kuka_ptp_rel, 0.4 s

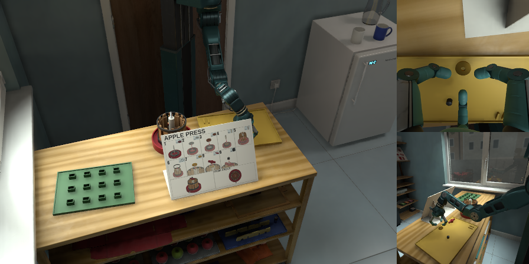R joints 52 45 67 34 -90 127, 471 -400 50, 0 0 -100, -99 -14 0, 47, tips 0 -32 137, 27 16 137, -28 16 136. Torso joints 598. Base. Camera 965 -1781 1344, -36 67 -65, 88 47 -1

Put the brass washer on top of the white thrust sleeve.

PTP_REL {A1 0.12, A2 -1.14, A3 -4.64, A4 0.39, A5 4.46, A6 -3.73}
GRIP(47.8)
